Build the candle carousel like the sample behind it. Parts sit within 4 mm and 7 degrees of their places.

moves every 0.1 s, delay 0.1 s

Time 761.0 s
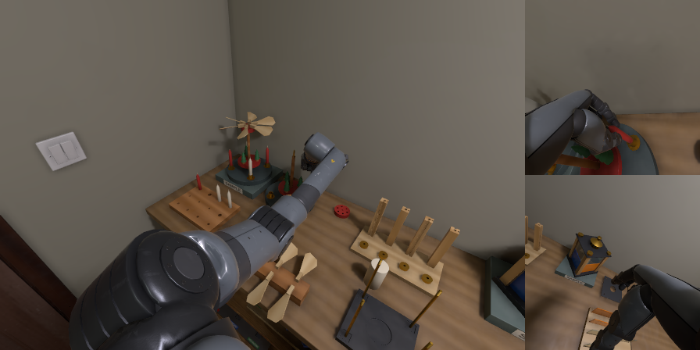C536 R639580249500600500582500558096t517487622i529606623m506607625r482607621e598540148 L548638434499600502497502400000t517464624i525441624m506455565r487458558e503597331 E554536

hold
hold
hold
hold
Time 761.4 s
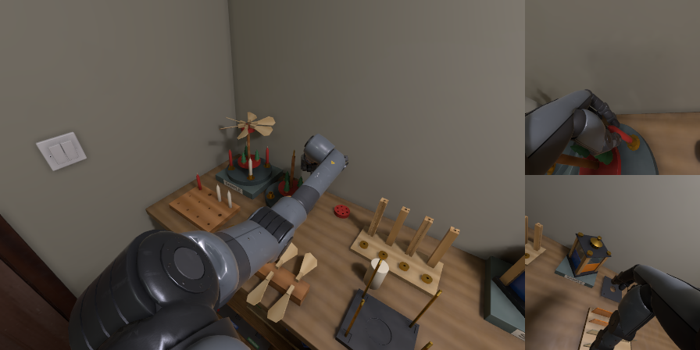C536 R639580249500600500582500558096t517487622i529606623m506607625r482607621e598540148 L548639435499600502497502400000t516464623i525441624m506455565r487458558e503597331 E554536

Lt501497499i500503499
L500501500500499500500t501500500i500501500
Lt500501500i500499500
L500499500500501500500t500502500i500498500
L500493500t500502500i500497500
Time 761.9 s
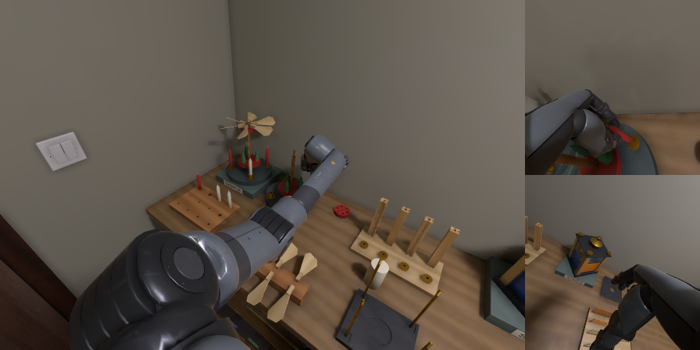C536 R639580249500600500582500558096t517487622i529606623m506607625r482607621e598540148 L548639434499600502497502400002t516466624i525440625m506455565r487458558e503597331 E554536

L499486500t500503500i500497500
L499481500t500506500i500495500m500501503r500501503
L499479497t500506500i500497500m500500506r500501505
L499473490500501500500i500498500m500501507r500501506
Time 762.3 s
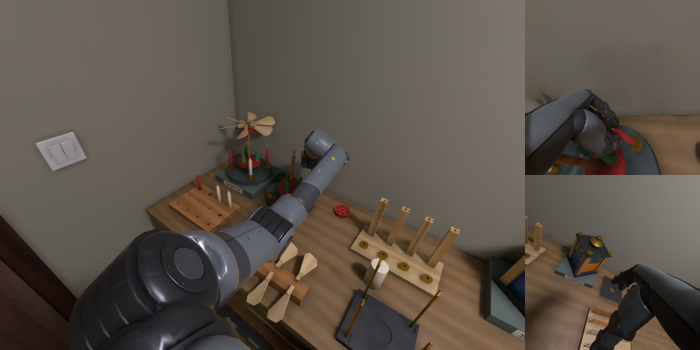C536 R639580249500600500582500558096t517487622i529606623m506607625r482607621e598540148 L548633434499600502496502400008t516470624i525436625m506456567r487459560e503597331 E554536

L497467483499503500500i500499500m500500506r500501505
L494462478499506500500t501501500r500501504
L490459475500510500500m500500502
L479462476500512500500r500500501e483513497
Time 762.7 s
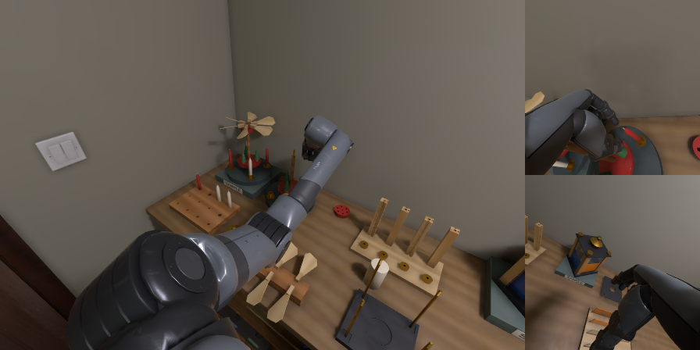C536 R639580249500600500582500558096t517487622i529606623m506607625r482607621e598540148 L546620428499600502492502400012t516473623i525434625m506456574r487460565e501600329 E554536

L468466479500513500500
L460473483499514500500
L454479486499514500500
L451485489499513500500
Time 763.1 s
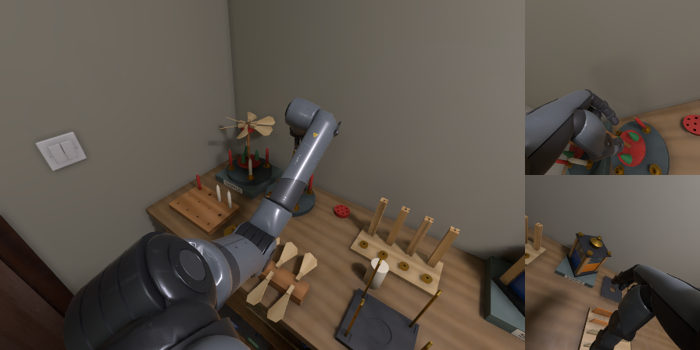C536 R639580249500600500582500558096t517487622i529606623m506607625r482607621e598540148 L532604418501600503470503405012t517473624i525434625m506456574r487460566e490607328 E554536

L450489491499513500500
L449495493500514500500
L448501495500514500500
L449510497499513500500
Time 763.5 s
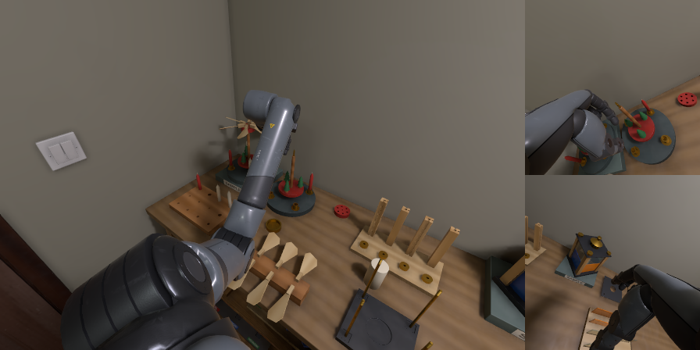C536 R639580249500600500582500558096t517487622i529606623m506607625r482607621e598540148 L510600415502600503452503412012t517473624i525434625m506456574r487460566e479610328 E554536

L451518499499513500500
L455525500500513500500
L459530501500513500500
L461534503500513500500
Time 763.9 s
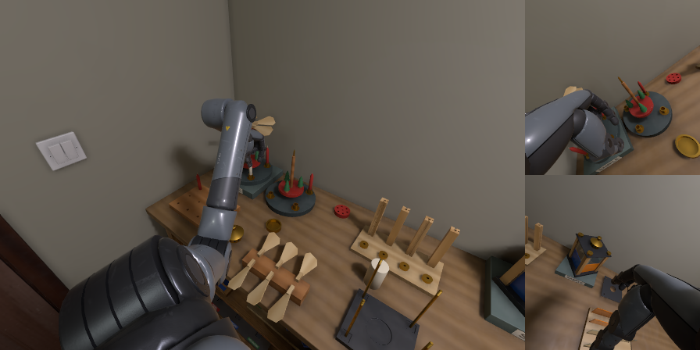C536 R639580249500600500582500558096t517487622i529606623m506607625r482607621e598540148 L489609414502600502435503424012t517473624i525434625m506456574r487460566e468612325 E554536

L464537504500512500500
L468538504500510500500
L472536504500508500500
L478529504
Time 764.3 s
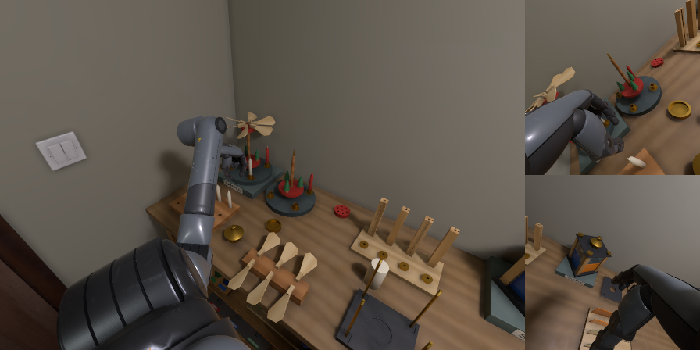C536 R639580249500600500582500558096t517487622i529606623m506607625r482607621e598540148 L474625416503600501423503436012t517473624i525434625m506456574r487460566e460613322 E554536

L485520502500501500500
L493510501
L498503500
hold
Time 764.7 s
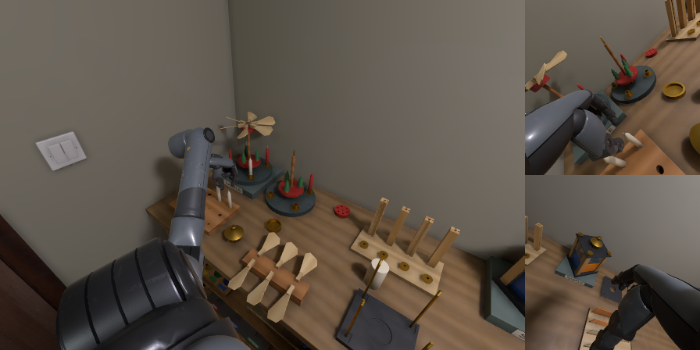C536 R639580249500600500582500558096t517487622i529606623m506607625r482607621e598540148 L468633417504600501421503438012t517473624i525434625m506456574r487460566e458613322 E554536

hold
L502506498
L503512497500500501500
L502517497
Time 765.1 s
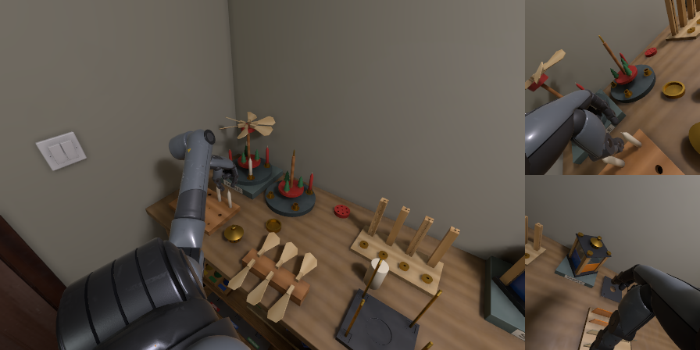C536 R639580249500600500582500558096t517487622i529606623m506607625r482607621e598540148 L469635416503600501422503438012t517473624i525434625m506456574r487460566e458614320 E554536

L501519498500501501500
L500518499
L500515500
L500508500
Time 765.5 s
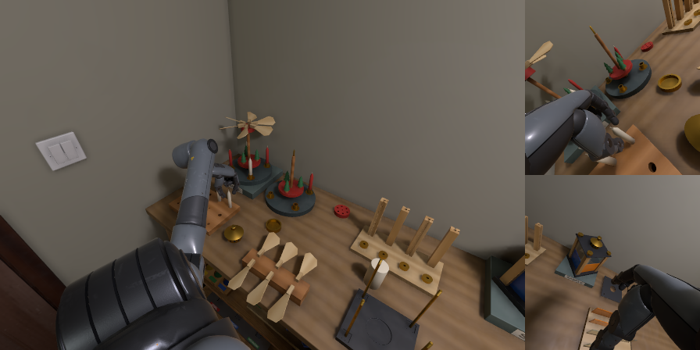C536 R639580249500600500582500558096t517487622i529606623m506607625r482607621e598540148 L469643416502600501421502439012t517473624i525434625m506456574r487460566e458616318 E554536

L500502500
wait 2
Lt500495500i500503500
hold
Li500504500
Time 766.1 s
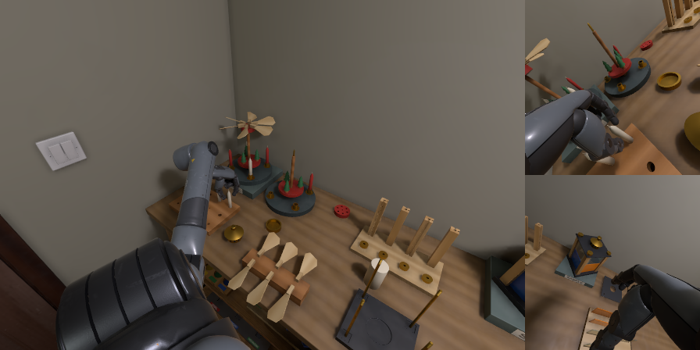C536 R639580249500600500582500558096t517487622i529606623m506607625r482607621e598540148 L469643416502600501421502439009t517471624i525435625m506456574r487460566e458616318 E554536

Lt500496500i500504500
Lt500496500i500504500
Lt500496500i500504500
Lt500496500i500504500
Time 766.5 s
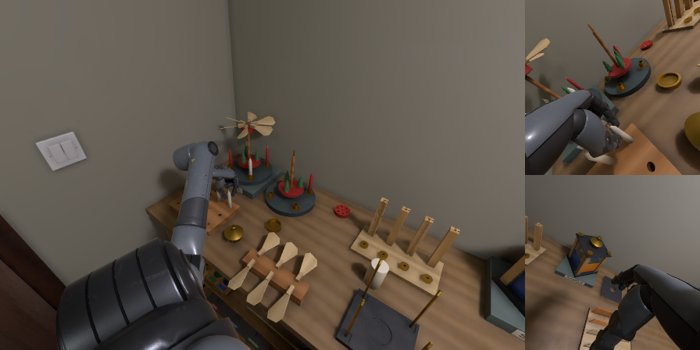C536 R639580249500600500582500558096t517487622i529606623m506607625r482607621e598540148 L469643416502600501421502439002t517467624i525440625m506456574r487460566e458616318 E554536

Lt500498499i500501499
Lt501495498i500505498m500500498r500500498
Lt501494498m500500497r500500497
L500496500i500506498e504500501
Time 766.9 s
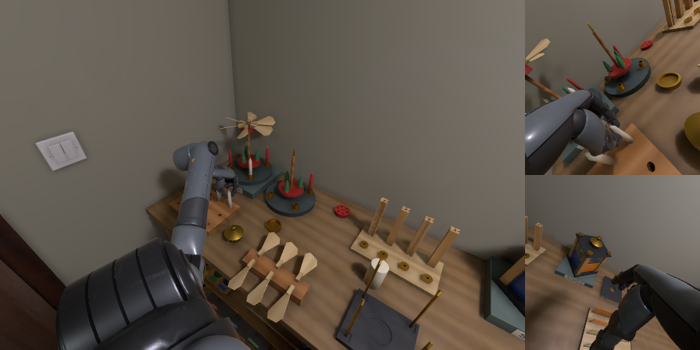C536 R639580249500600500582500558096t517487622i529606623m506607625r482607621e598540148 L469643416502600501421502439000t517465623i525441624m506456574r487460565e458616318 E554536

L500489500m500500497r500500497
L504484499m500500497r500500497
L510482498m500500497
L521482497500504500500m500500497r500500497
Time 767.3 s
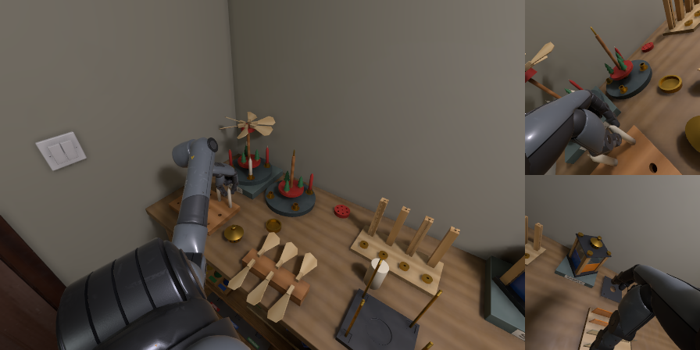C536 R639580249500600500582500558096t517487622i529606623m506607625r482607621e598540148 L470638415502600501421502439000t517465623i525441624m506456570r487460562e460615319 E554536

L534481496500510500500
L544484496500515500500m500500497r500499498
L549488497500518500500
L550492499500518500500
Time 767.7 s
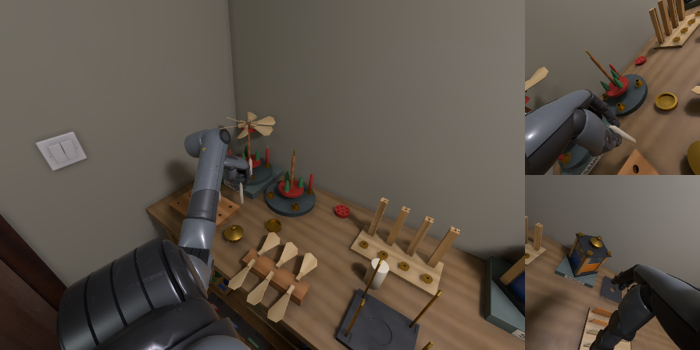C536 R639580249500600500582500558096t517487622i529606623m506607625r482607621e598540148 L486631414502600501412502453000t517465623i525441624m506456566r487459559e465613323 E554536

L551495500500519500500m500499499r500499499
L551497500500519500500
L551498501500519499500
L550500501500518499500
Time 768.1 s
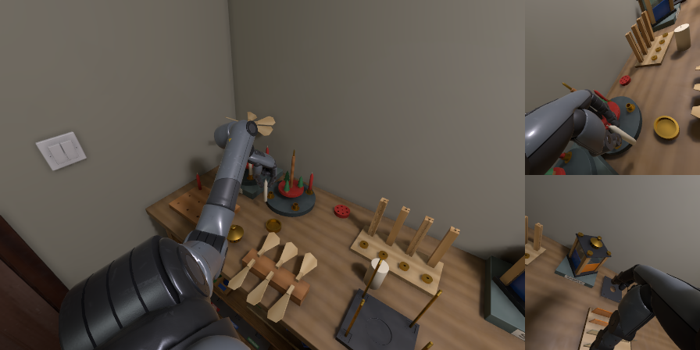C536 R639580249500600500582499558096t517487622i529606623m506607625r482607621e598540148 L509629414502600500402502480000t517465623i525441624m506455565r487458558e473607330 E554536

L549502500500517500500
L543504498500513500500
L532506498500507499500
L519505499
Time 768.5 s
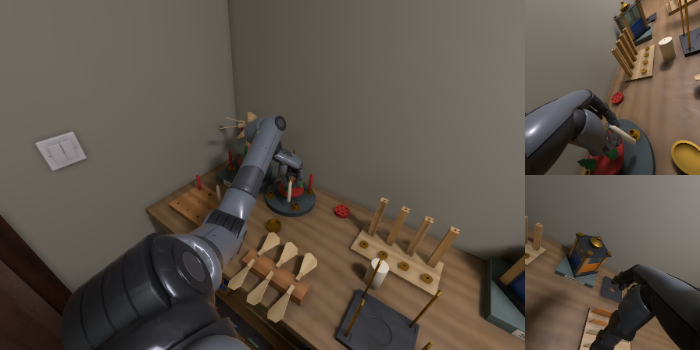C536 R639580249500600500582500558096t517487622i529606623m506607625r482607621e598540148 L528631413502600499400502502000t517465623i525441624m506455565r487458558e482601335 E554536

L507502499
L501500499501500500500
hold
hold
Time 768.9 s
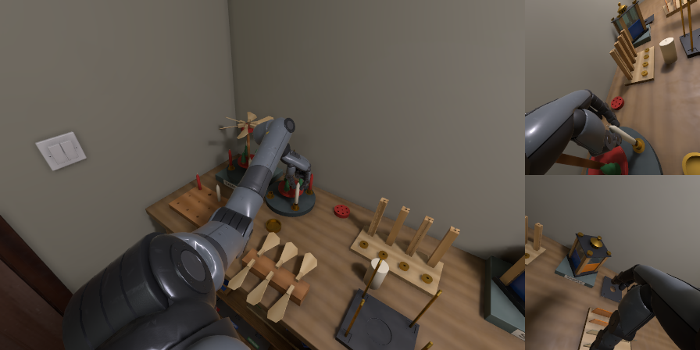C536 R639580249500600500582500558096t517487622i529606623m506607625r482607621e598540148 L532632413502600499400502503000t517465623i525441624m506455565r487458558e483601335 E554536

L499502500
L499503501500500499500
L499504500
L499503500
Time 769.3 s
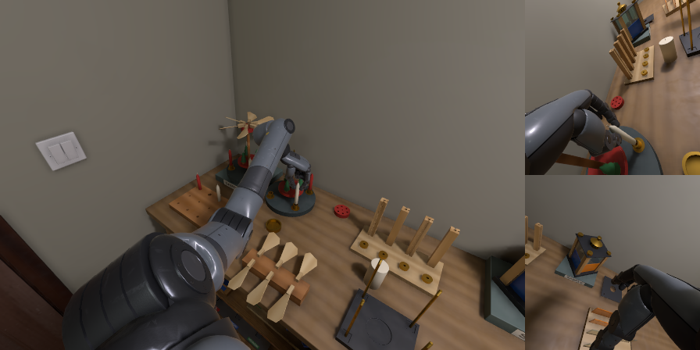C536 R639580249500600500582500558096t517487622i529606623m506607625r482607621e598540148 L532632413503600500400503503000t517465623i525441624m506455565r487458558e482601335 E554536

L499504500e504501499
L500504500
L501503500
hold
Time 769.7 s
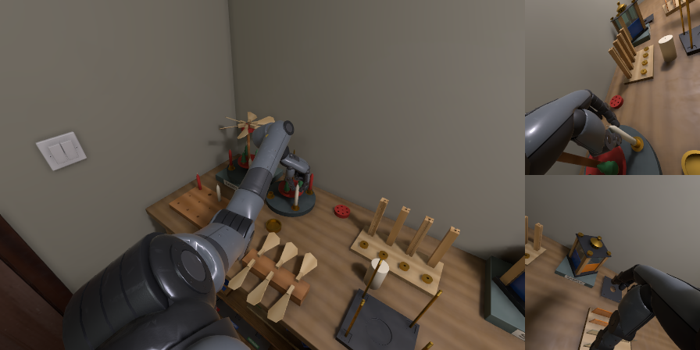C536 R639580249500600500582500558096t517487622i529606623m506607625r482607621e598540148 L532634413503600500400503503000t517465623i525441624m506455565r487458558e483601334 E554536

hold
hold
L499503500
L500506499501500499500
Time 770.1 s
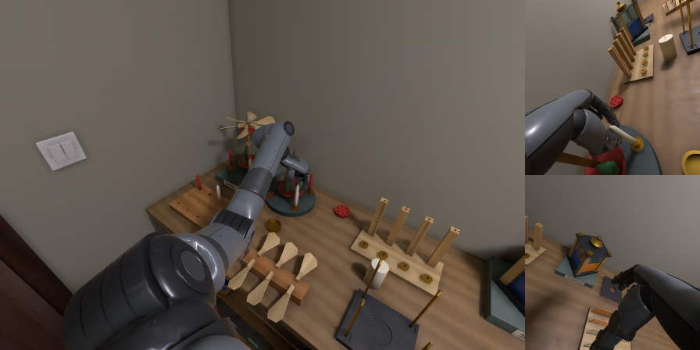C536 R639580249500600500582500558096t517487622i529606623m506607625r482607621e598540148 L532635413503600500400503503000t517465623i525441624m506455565r487458558e483601334 E554536

L500508499
L500508500
hold
hold
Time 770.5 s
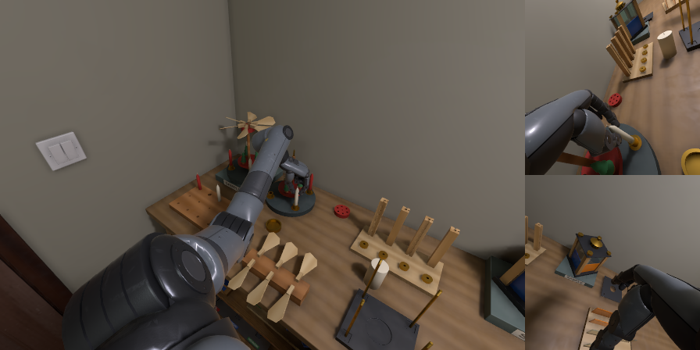C536 R639580249500600500582500558096t517487622i529606623m506607625r482607621e598540148 L532638413504600500400504503000t517465623i525441624m506455565r487458558e483602334 E554536

hold
Lt502496499i500504499
L500500499500499500500t501499500i500501500
Lt500501500i500499500
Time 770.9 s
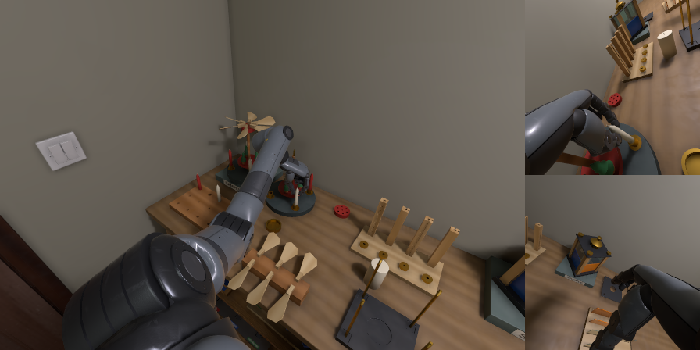C536 R639580249500600500582500558096t517487622i529606623m506607625r482607621e598540148 L532638413504600501400504503001t517465623i525440625m506455565r487458558e483603333 E554536

L499499500500500500500i500499500
L499493500500501500500t499502500i500498500
L500486500t500503500i500498500
L499482500t500506500i500496500m500500502r500500501
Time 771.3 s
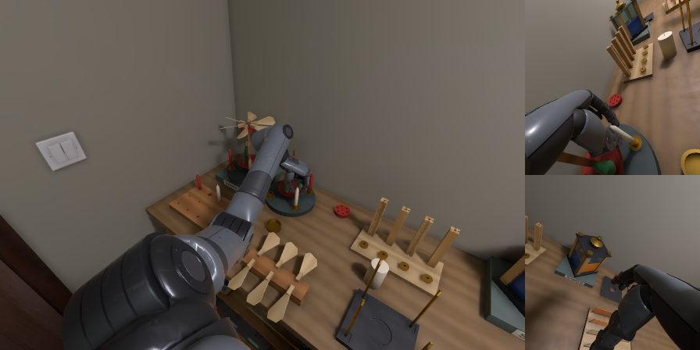C536 R639580249500600500582500558096t517487622i529606623m506607625r482607621e598540148 L531635413504600501400504503004t516468623i525438625m506455565r487458558e483602334 E554536

L497480500m500501505r500501505
L488479501501499500500t500504500i500497500m500501507r500502506
L478479503502498500500m500501507r500501506
L465484505503496499500i500499500r500500504
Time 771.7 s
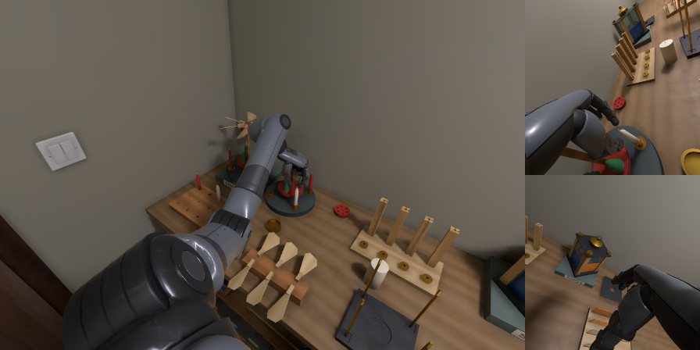C536 R639580249500600500582500558096t517487622i529606623m506607625r482607621e598540148 L526626414504600502400504502011t517473623i525435625m506457572r487460564e480602335 E554536

L456490506505494499500t500501500m500500503
L450497507507493499500
L449500508507493499500r500500501
L450502508507492499500
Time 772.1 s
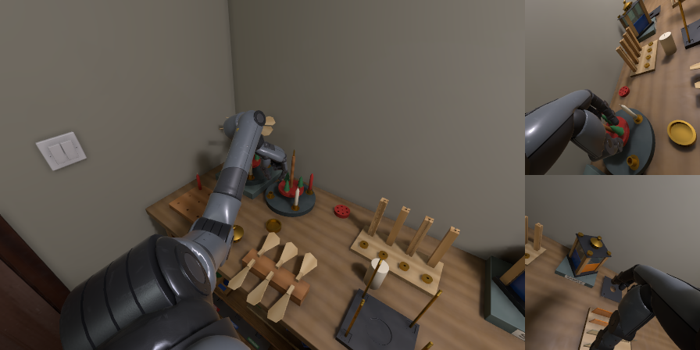C536 R639580249500600500582500558096t517487622i529606623m506607625r482607621e598540148 L506624417505599512400506492011t516473623i525434625m506457575r487459566e470606331 E554536

L451503507507492499500
L451504507507493500500
L451505507507493500500
L450507507507492499500e485506490
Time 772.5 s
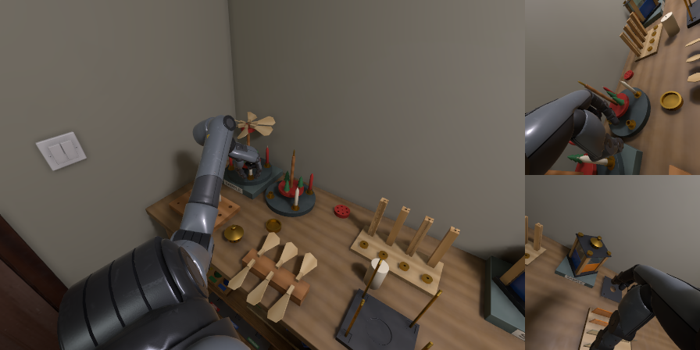C536 R639580249500600500582500558096t517487622i529606623m506607625r482607621e598540148 L484625421504597523402509482012t516473623i525434625m506457575r487459567e460609327 E554536

L451510507507492499500
L454512507506493500500
L457513506505495500500
L467512505504497500500
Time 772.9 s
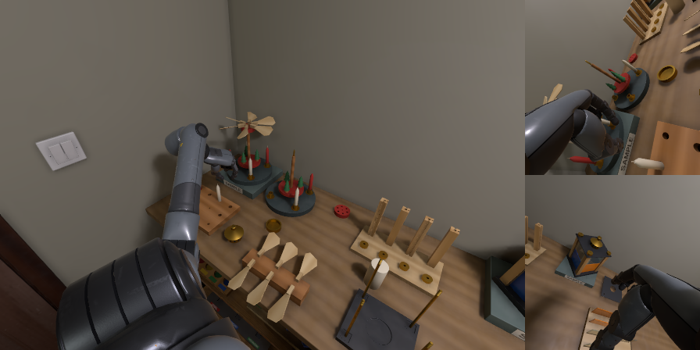C536 R639580249500600500582500558096t517487622i529606623m506607625r482607621e598540148 L464630424503595532404512473012t516473623i525434625m506457575r487459567e454611323 E554536

L477509503502498500500
L489504502
hold
hold
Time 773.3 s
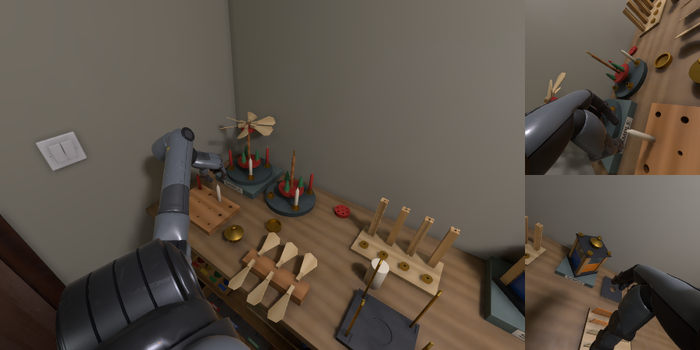C536 R639580249500600500582500558096t517487622i529606623m506607625r482607621e598540148 L457632425503594534405513472012t516473623i525434625m506457575r487459567e452610323 E554536

hold
hold
hold
L501506497
L501513495
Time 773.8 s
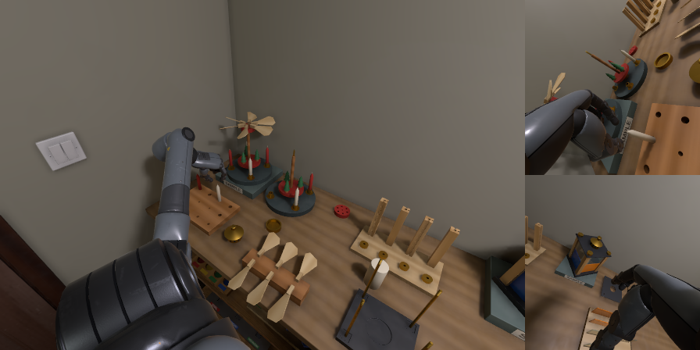C536 R639580249500600500582500558096t517487622i529606623m506607625r482607621e598540148 L458632425503594534405513472012t516473623i525434625m506457575r487459567e452610322 E554536

L501517496
L501519499
L501519500499501501500
L500514500
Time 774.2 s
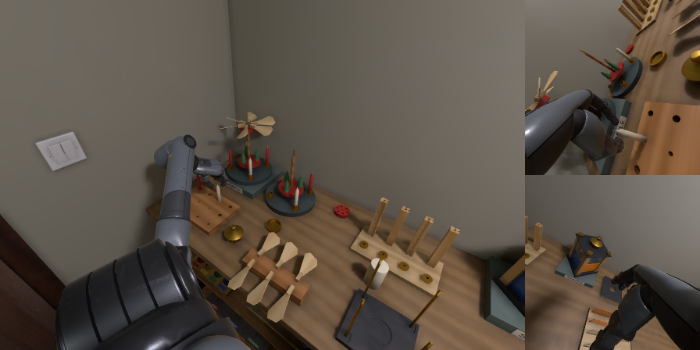C536 R639580249500600500582500558096t517487622i529606623m506607625r482607621e598540148 L458640424502594534405513472012t516473623i525434625m506457575r487459567e452612320 E554536

L499507500500500500500
hold
hold
hold
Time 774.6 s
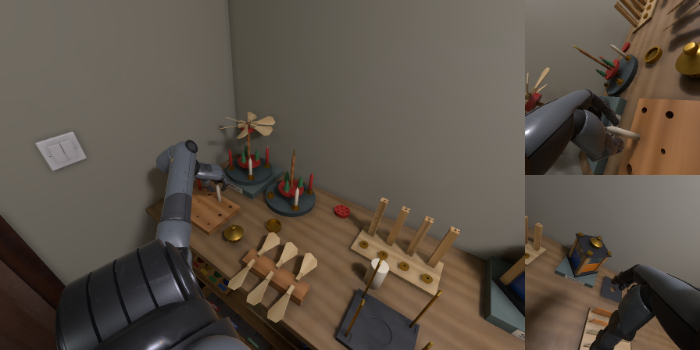C536 R639580249500600500582500558096t517487622i529606623m506607625r482607621e598540148 L458643424502594533405512472012t516473623i525434625m506457575r487459567e452612320 E554536

L500500500t500498500i500502500
Lt500495500i499504500
hold
Lt500496500i499504500
Lt500496500i499504500
